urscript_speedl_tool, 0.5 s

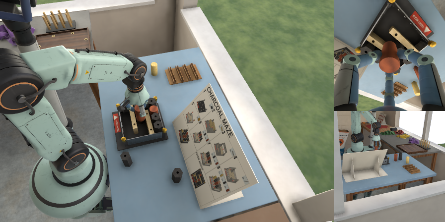R -106 754 499, 0 100 0, -42 0 91, 36, tips 0 -26 146, 23 13 146, -23 13 146. Base. Camera 932, 1 84 55, 100 -1 0

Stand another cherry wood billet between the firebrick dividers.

speedl(in_tool([0.000, 0.000, 0.030, 0.02, 0.00, 0.00]), a=5)
rq_move(218)
set_thumb([0.000, 0.000, 0.000])
set_index([0.000, 0.000, 0.000])
set_middle([0.000, 0.000, 0.000])
set_base([0.000, 0.000, 0.000])
